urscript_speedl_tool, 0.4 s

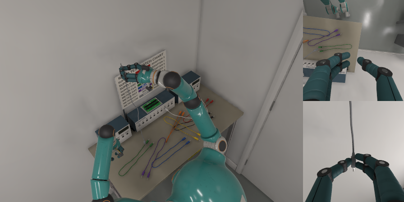R -172 660 802, -88 8 46, -46 0 -89, 6, tips 0 -12 145, 12 12 145, -12 11 146. L -275 1083 613, -4 100 4, -74 -1 -67, 16, tips 0 18 146, 12 -16 146, -12 -16 146. Base. Camera 2305, -6 74 68, 100 8 0

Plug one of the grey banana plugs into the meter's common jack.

speedl(in_tool([0.000, 0.000, 0.000, 0.00, 0.00, 0.00]), a=5) # right
rq_move(255) # right
set_thumb([0.000, 0.000, 0.000]) # right
set_index([0.000, 0.000, 0.000]) # right
set_middle([0.000, 0.000, 0.000]) # right
speedl(in_tool([0.000, 0.000, 0.000, 0.00, 0.00, 0.00]), a=5) # left
rq_move(222) # left
set_thumb([0.000, 0.000, 0.000]) # left
set_index([0.000, 0.000, 0.000]) # left
set_middle([0.000, 0.000, 0.000]) # left
set_base([0.000, 0.000, 0.000])
